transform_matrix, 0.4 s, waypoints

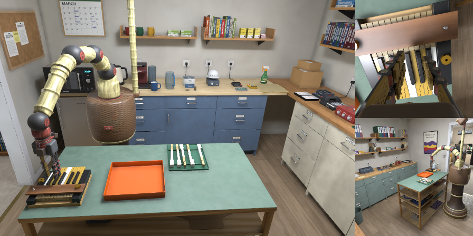R 763 -168 125, -1 0 -100, -14 -99 0, 34. Base. Camera 1715 334 853, -90 10 -42, 10 99 2
matrix: 0.990 -0.142 -0.007 0.763 -0.142 -0.990 -0.002 -0.168 -0.007 0.003 -1.000 0.125; gripper: 0.034
base: 0.000 0.000 0.000

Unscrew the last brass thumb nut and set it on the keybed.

matrix: 0.477 -0.879 -0.009 0.779 -0.879 -0.477 0.004 -0.126 -0.008 0.006 -1.000 0.129
